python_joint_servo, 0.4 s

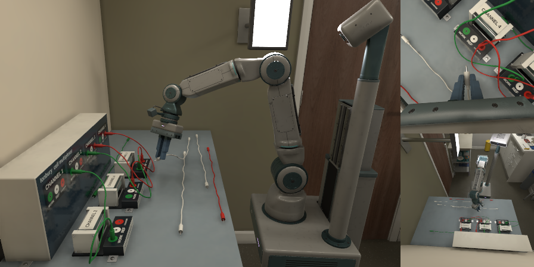R joints 1 8 -7 106 23 59 -75, 525 16 129, 20 30 -93, 83 -55 0, 11. Torso joints 369. Base. Camera 344 945 530, 4 -95 -32, -100 -5 2
arm.servo_j([0.014, 0.131, -0.116, 1.847, 0.403, 1.030, -1.302])
arm.gripper.move(0.011)
torso.move(0.369)
base.move(0.000, 0.000, 0.000)

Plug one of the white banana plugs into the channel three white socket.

arm.servo_j([-0.052, 0.160, -0.122, 1.667, 0.305, 1.061, -0.869])
arm.gripper.move(0.000)
